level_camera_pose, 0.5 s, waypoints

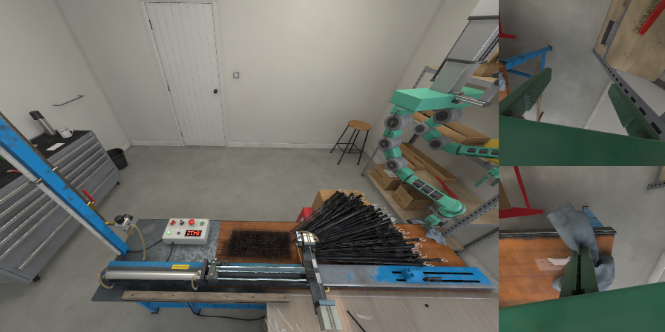R 1241 1064 612, -1 100 -1, 98 1 21, 2. L 1621 808 789, 0 100 0, 100 0 5, 104. Base. Camera 1782, 1 64 77, 100 -1 0
R810766403499600499598501521002 L905702447500600500600500505104 B500500500

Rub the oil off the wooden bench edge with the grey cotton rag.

R801768405500600500598500521000 L905702448
